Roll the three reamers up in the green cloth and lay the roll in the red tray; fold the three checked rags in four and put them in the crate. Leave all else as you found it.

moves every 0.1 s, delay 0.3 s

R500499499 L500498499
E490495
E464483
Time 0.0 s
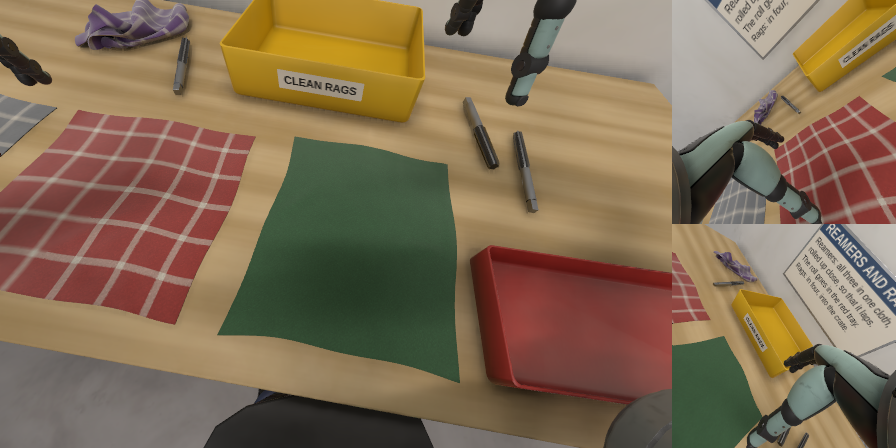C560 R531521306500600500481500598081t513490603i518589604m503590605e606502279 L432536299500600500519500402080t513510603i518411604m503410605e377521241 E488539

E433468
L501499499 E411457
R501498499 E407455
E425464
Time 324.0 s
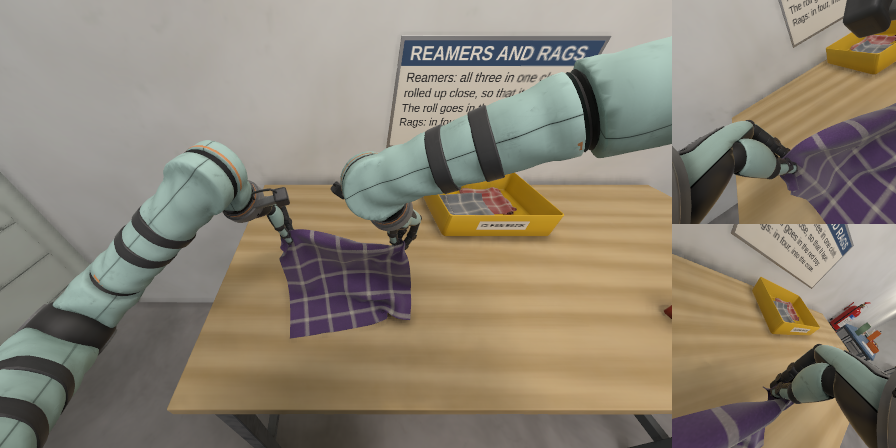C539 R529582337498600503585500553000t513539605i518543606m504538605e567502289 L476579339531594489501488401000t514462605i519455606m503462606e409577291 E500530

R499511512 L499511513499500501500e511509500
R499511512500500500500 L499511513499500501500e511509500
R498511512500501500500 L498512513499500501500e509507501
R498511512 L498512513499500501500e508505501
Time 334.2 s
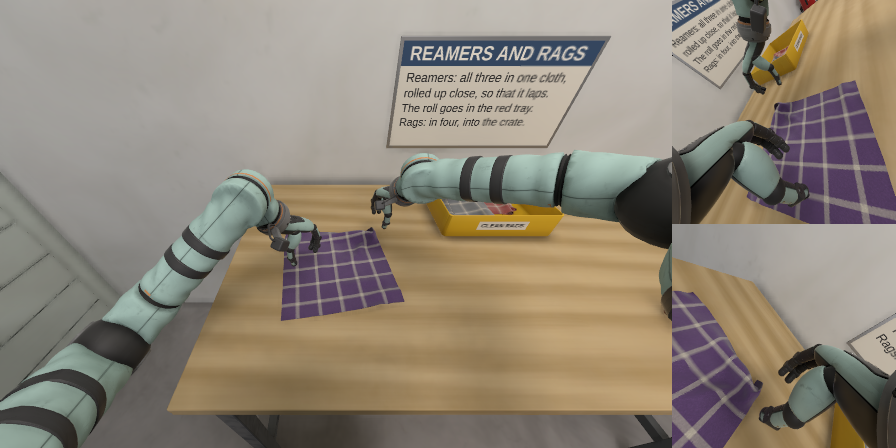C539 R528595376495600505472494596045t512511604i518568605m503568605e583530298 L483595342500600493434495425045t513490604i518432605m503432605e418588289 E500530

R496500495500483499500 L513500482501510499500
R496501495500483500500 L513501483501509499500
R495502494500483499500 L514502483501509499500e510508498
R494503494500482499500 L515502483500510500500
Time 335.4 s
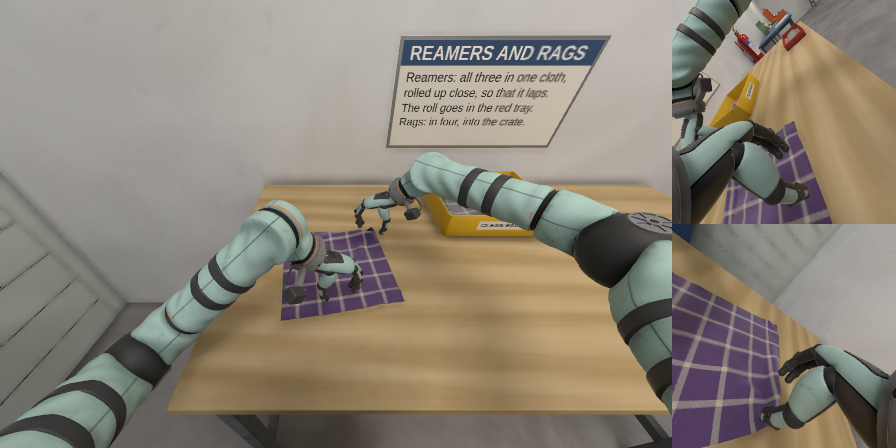C539 R521599371496600501411496546045t512511604i518568605m503568605e583548300 L502599321500600497408499460045t513490604i518432605m503432605e426594287 E500530

R490506494500483499500 L518506486501509499500
R490506494500483499500 L519506487501509499500
R490506494501484499500 L519507488501509500500
R491504495501487499500 L515505490501507500500
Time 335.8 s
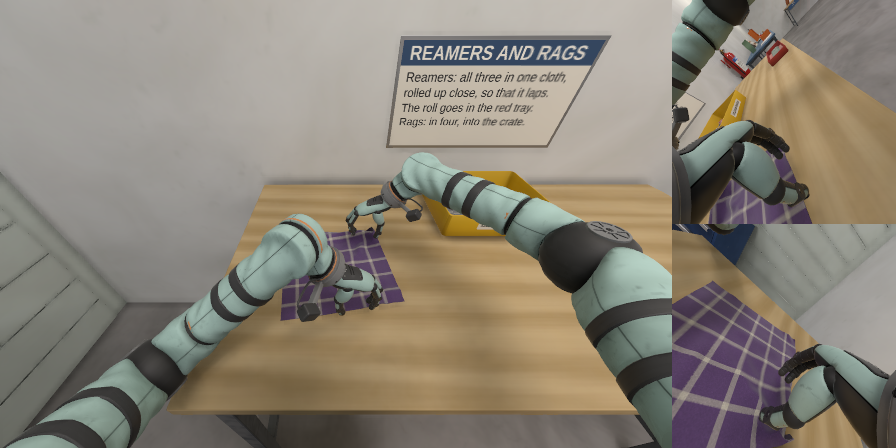C539 R517602368497600500402498521045t512511604i518568605m503568605e576553302 L510602315501600499403500474045t513490604i518432605m503432605e432598285 E500530

R494503495500491499500 L511503492501505499500
R496501496500496499500 L505501496
hold
hold
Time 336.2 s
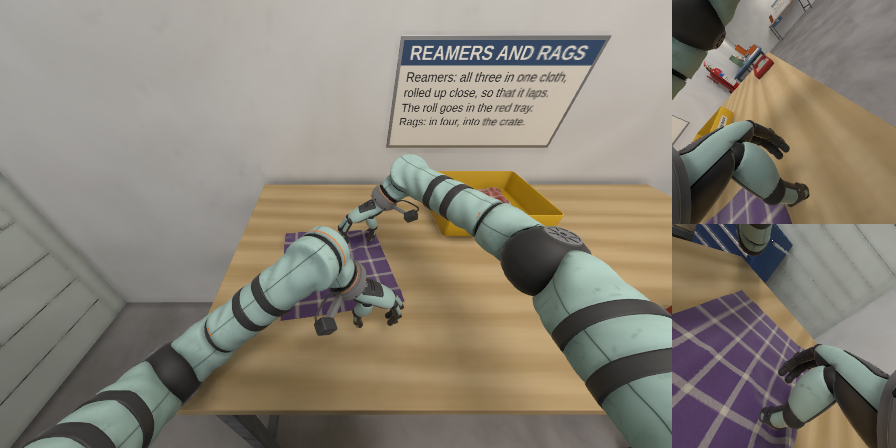C539 R513606367498600500400498497045t512511604i518568605m503568605e565556303 L518605310501600500401501487045t513490604i518432605m503432605e438599285 E500530

R501498498500500500500
L500498499
hold
hold
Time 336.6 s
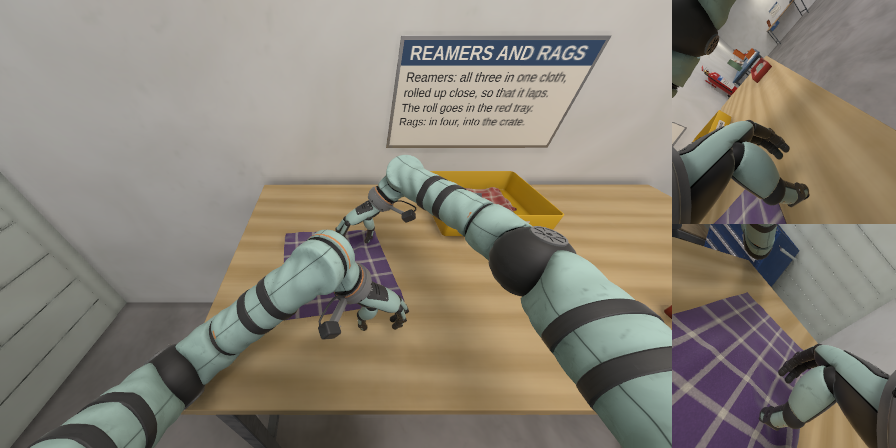C539 R512606366499600500400499493045t512511604i518568605m503568605e563557304 L520606309502600500401502489045t513490604i518432605m503432605e439600284 E500530

hold
R500498497 L499499499
R499498496 L499499500
hold
hold
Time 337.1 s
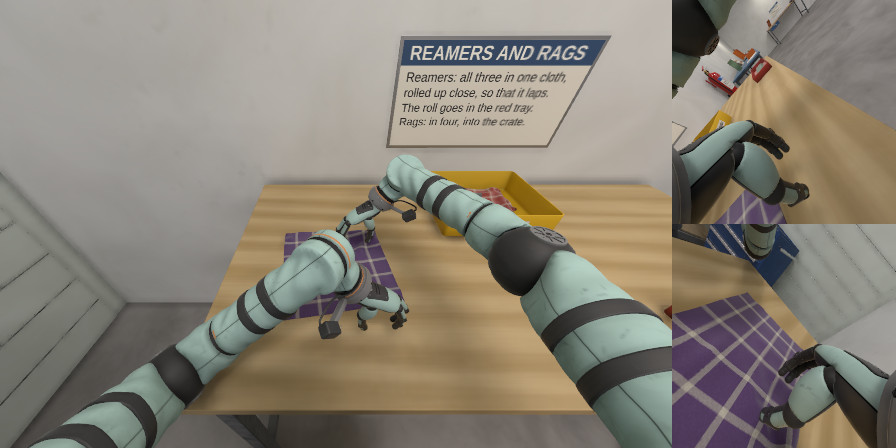C539 R512606367499600500400499493045t512511604i518568605m503568605e562556304 L520606309502600500401502489045t513490604i518432605m503432605e439600284 E500530

hold
B503503500
B512511500
B524521500
B532528499
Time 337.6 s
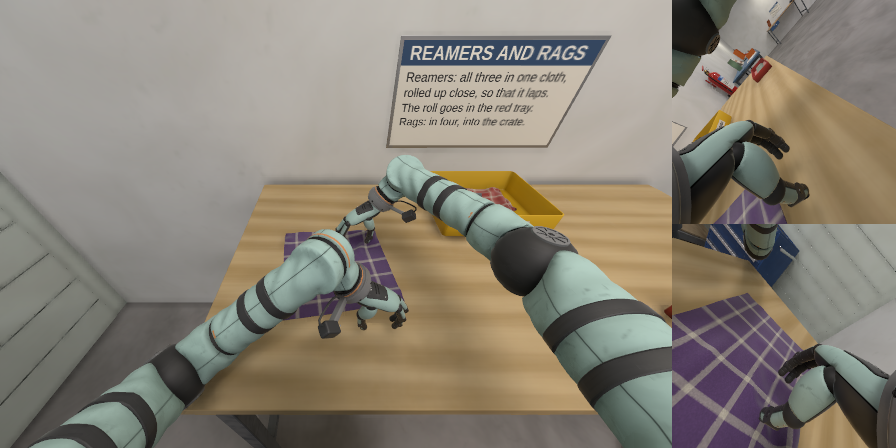C539 R512606366499600500400499493045t512511604i518568605m503568605e563557304 L520606310502600500401502489045t513490604i518432605m503432605e438600284 E500530

B534530499
B530526500
B520518500
hold
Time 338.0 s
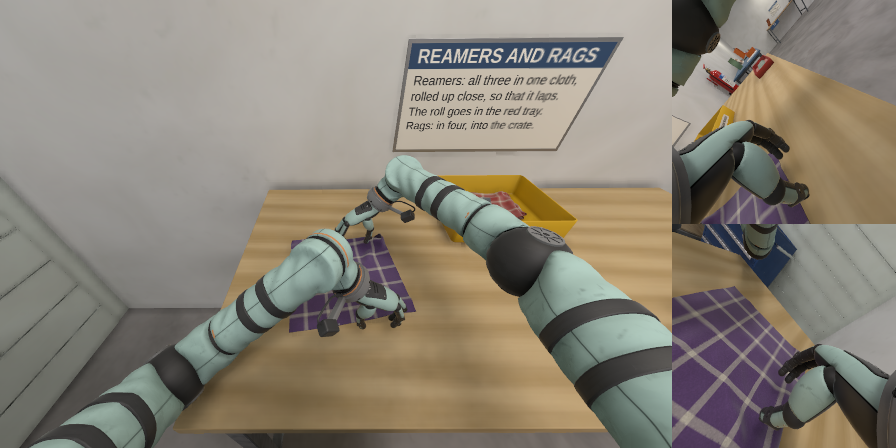C538 R511606367499600500400499493045t512511604i518568605m503568605e560557305 L519606311502600500401502489045t513490604i518432605m503432605e437600286 E500530

hold
hold
hold
hold
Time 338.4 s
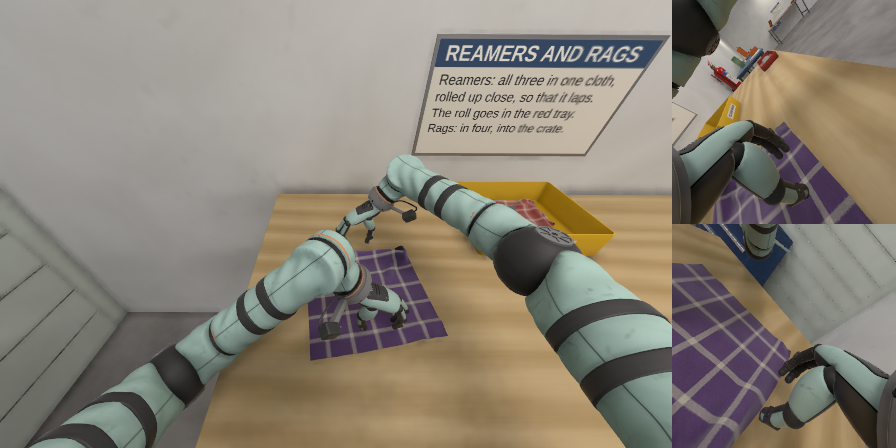C539 R513607365500600499400500493045t512511604i518568605m503568605e566556301 L521606308502600500401502489045t513490604i518432605m503432605e441599282 E500530

hold
hold
hold
hold
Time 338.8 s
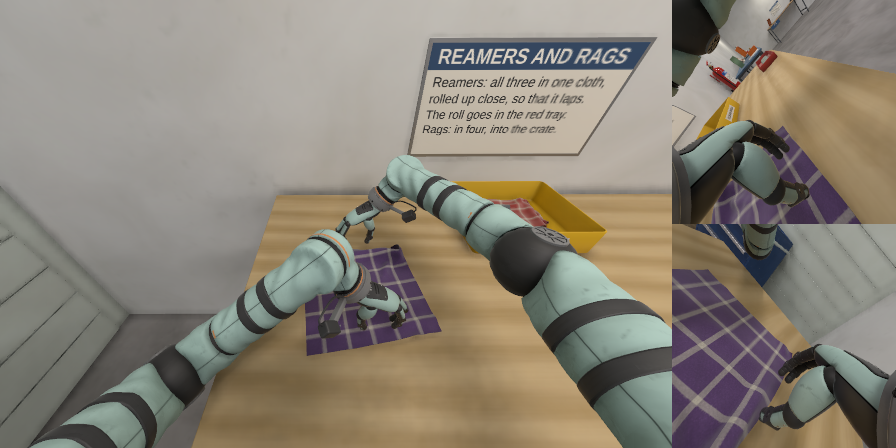C539 R512606366499600500400499493045t512511604i518568605m503568605e563557304 L520606310502600500401502489045t513490604i518432605m503432605e438600285 E500530

hold
Le496496503
Le485483513
Le476470521
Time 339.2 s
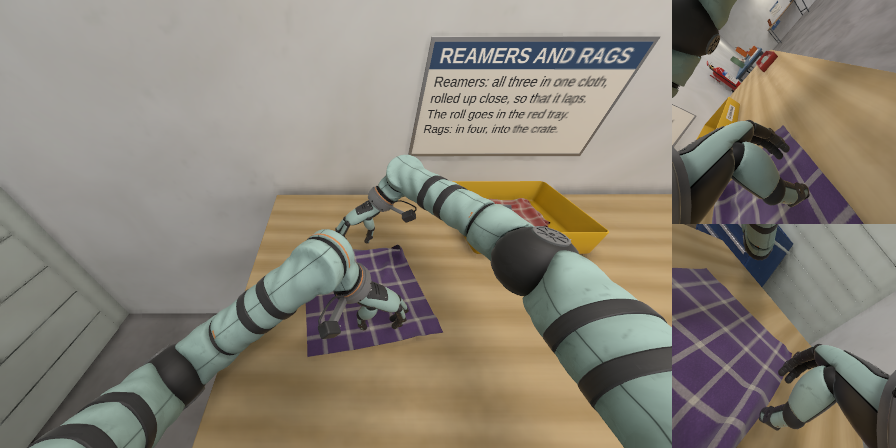C539 R512606366499600500400499493045t512511604i518568605m503568605e563556304 L520606310502600500401502489045t513490604i518432605m503432605e438600285 E500530

Le476463522
Le479459520
Le483458518
Le489467512
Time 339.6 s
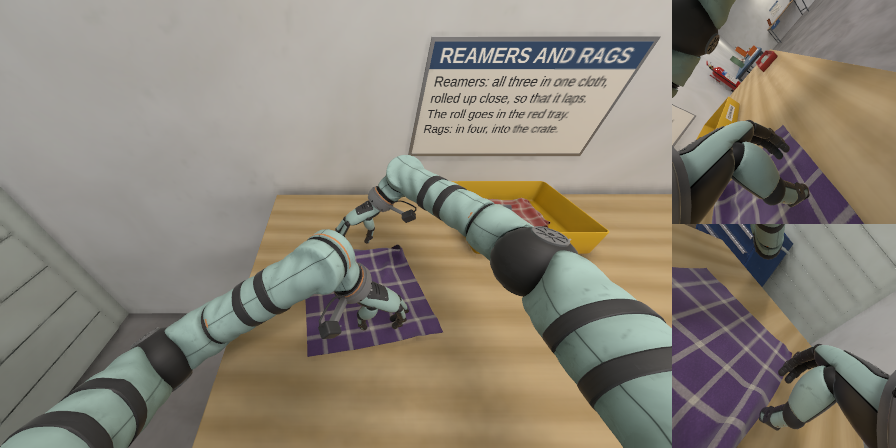C539 R512606366499600500400499493045t512511604i518568605m503568605e563557303 L520606310502600501401502489045t513490604i518432605m503432605e433592289 E500530

hold
hold
hold
hold
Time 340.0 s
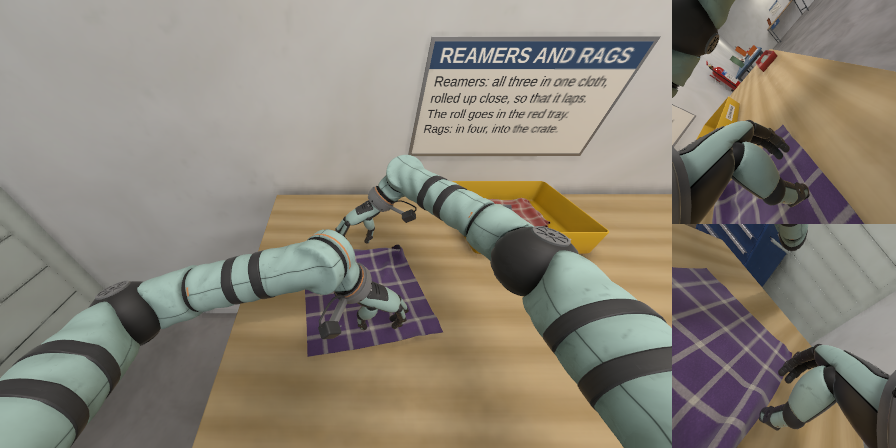C539 R512606366499600500400499493045t512511604i518568605m503568605e563556303 L520606310501600501401501489045t513490604i518432605m503432605e425575297 E500530

R500500498 L500501499
R500503498 L501503499
R500505498 L501506499
R501507498 L500507499
R501507498 L500508498
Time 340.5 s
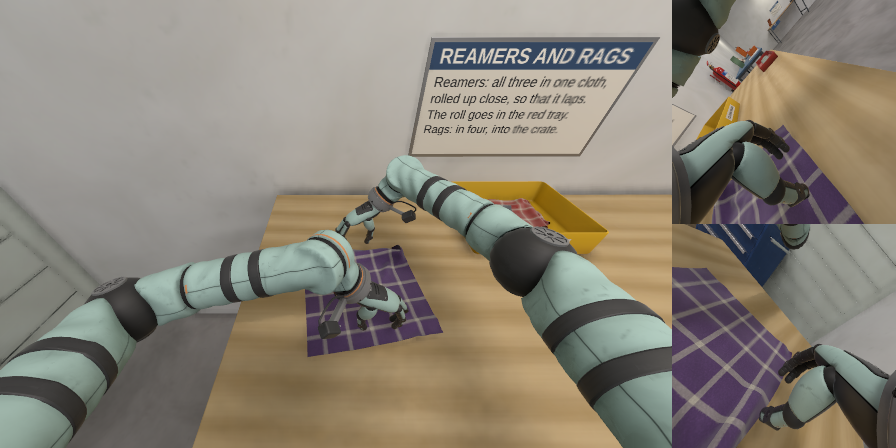C539 R512607366499600500400499493045t512511604i518568605m503568605e563557304 L520607310502600500401502489045t513490604i518432605m503432605e425575297 E500530

R500507497 L501508498
R500508497 L501507499
R500508498 L501507499
R500507498 L500508499
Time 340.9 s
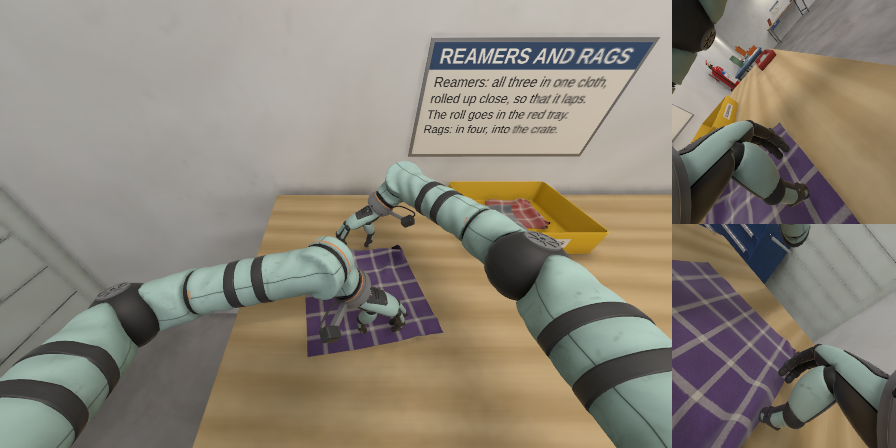C539 R512610366499600500400499493045t512511604i518568605m503568605e561559303 L520610310502600500401502489045t513490604i518432605m503432605e425578296 E500530

R500506497 L500508499
R500505497 L500506499
R500503497 L500503499
L499501499
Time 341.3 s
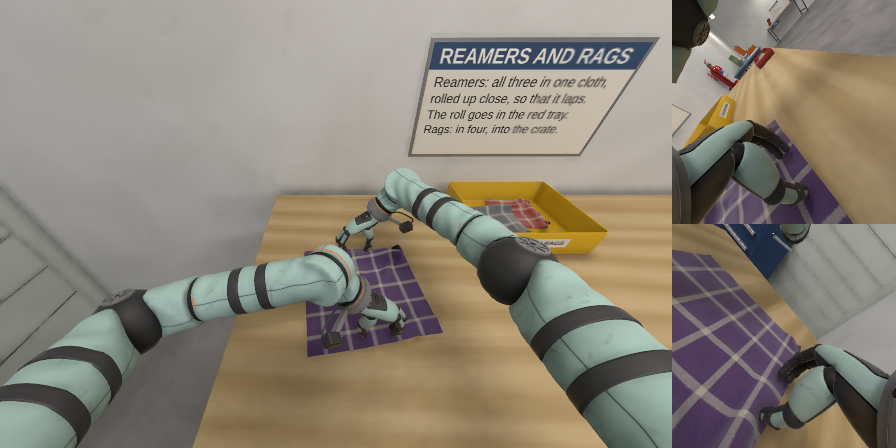C539 R512615367499600500400499493045t512511604i518568605m503568605e560561303 L520614310502600500401502489045t513490604i518432605m503432605e425580295 E500530

R501500497
R501500498t501500500
L500501499
hold
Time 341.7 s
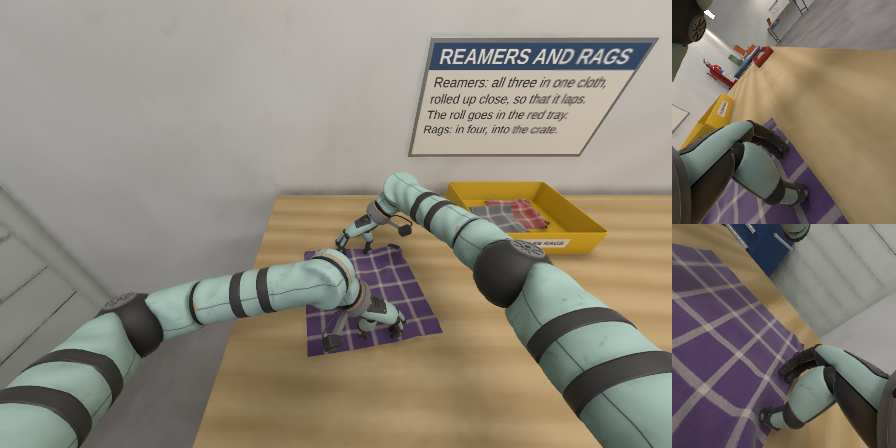C538 R512616367499600500400499493045t512510604i518568605m503568605e559562303 L521616310502600500401502489045t512490604i518432605m503432605e426581295 E500530

Rt501503500i500497500m500498500 Lt501497500i500503500m500503500
Rt501505500i500495500m500496500 Lt501495500i500505500m500505500
hold
Ri500495500m500496500 Li500505500m500505500
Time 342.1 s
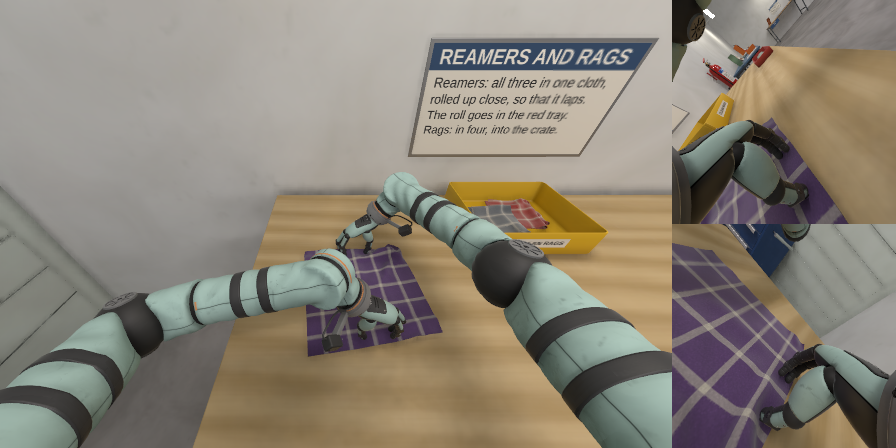C538 R512617367499600500400499493044t512511604i518568605m503568605e558562303 L521616310501600500401502489045t512490604i518432605m503432605e426581295 E500530

Rt500505500i500496500m500496500 Lt500495500i500505500m500505500
Ri500496500m500496500 Li500505500
Ri500496500m500496500 Lt500495500i500505500m500505500
Rt500504500i500496500m500496500 Li500505500m500505500
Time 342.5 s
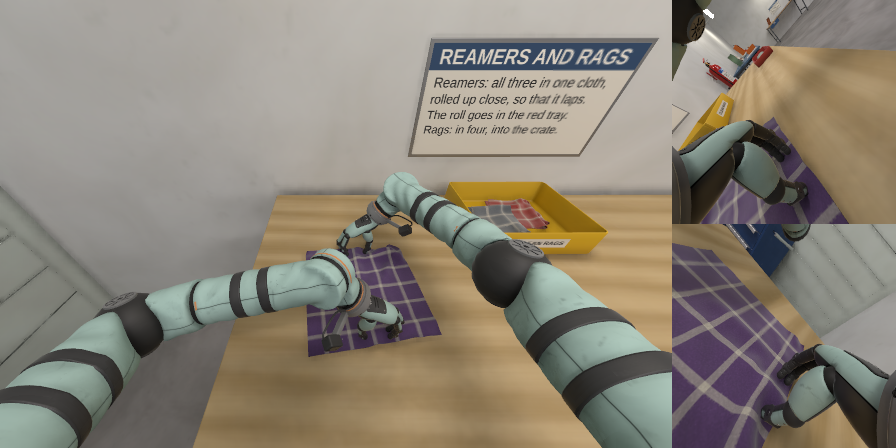C538 R512616367500600500400499493037t513513604i518562605m503563605e558562303 L521616310501600500401501489037t512488604i518438605m503438605e426581295 E500530

Rt500505500i500496500m500496500 Lt501495500i500505500
Ri500496500m500496500 Lt501495500i500505500m500505500
Rt500505500i500496500m500496500 Lt501495500i500505500m500505500
Rt501505500i500496500m500496500 Lt500495500i500505500m500505500
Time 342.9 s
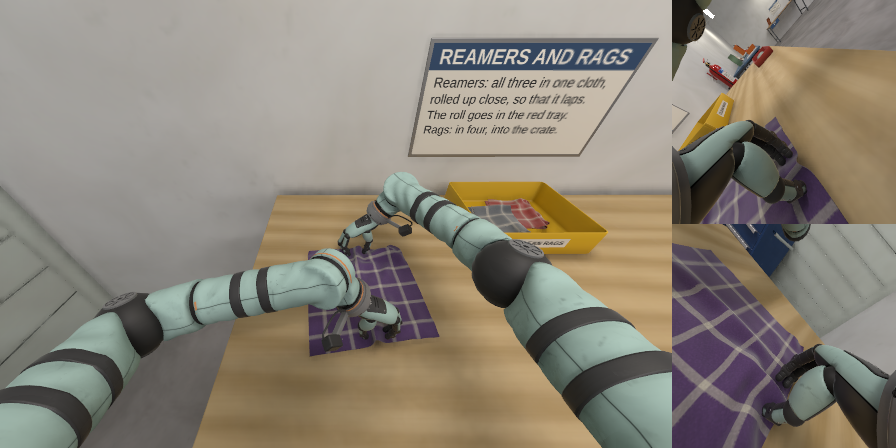C538 R512616367500600500400500493030t512516604i518558605m503559605e558562303 L521616310501600500401501489030t512486604i518443605m503443605e426581295 E500530

Rt501505500i500496500m500496500 Lt500494500i500506500m500505500
Rt500506500i500496500m500496500 Lt500494500i500506500m500505500
Rt500506500i500495500m500496501 Lt500494500i500506500m500505500
Rt500506500i500495500m500496501 Lt501493500i500506500m500505500
